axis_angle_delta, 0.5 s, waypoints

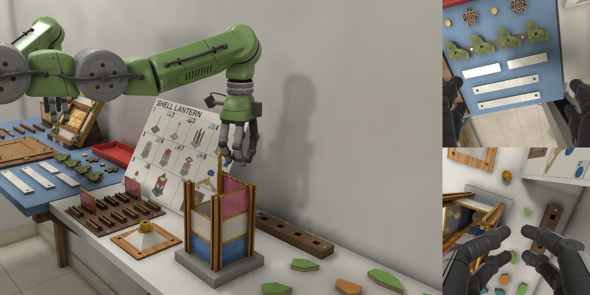R 664 -225 222, 0 -1 -100, 85 53 0, 12, tips 18 -14 147, 18 14 147, -18 14 147, -18 -14 147. L 359 402 224, 0 0 -100, 0 -100 0, 126, tips 18 74 147, 18 -74 147, -18 -74 147, -18 74 147. Base. Camera 158 -1080 561, 45 84 -30, 88 -47 1

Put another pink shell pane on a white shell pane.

right position: -2.4 7.8 -2.6; rotation: 0.00 -0.01 1.00 34.1; gripper: 1.3; thumb: 0.0 0.1 0.0; index: 0.0 0.0 0.0; middle: 0.0 0.0 0.0; ring: 0.0 0.1 0.0
left position: 0.0 0.0 0.0
base: 0.0 0.0 0.0
